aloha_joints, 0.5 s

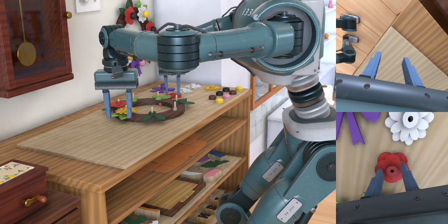R joints 58 84 -74 90 -93 74 -89, 384 -525 34, 0 0 -100, -100 -8 0, 38. L joints 90 42 -90 98 -90 90 -32, 477 181 145, 0 0 -100, 100 2 0, 46. Torso joints 334. Base. Camera 235 1350 492, 9 -96 -28, -100 -8 -4
[1.578, 0.730, -1.567, 1.716, -1.563, 1.575, -0.566, 0.41, 1.013, 1.471, -1.299, 1.576, -1.627, 1.288, -1.549, 0.34, 0.334, 0.000, 0.000, 0.000]

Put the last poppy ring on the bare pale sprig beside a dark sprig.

[1.578, 0.730, -1.567, 1.716, -1.563, 1.575, -0.566, 0.41, 1.001, 1.463, -1.306, 1.570, -1.631, 1.269, -1.548, 0.00, 0.334, 0.000, 0.000, 0.000]
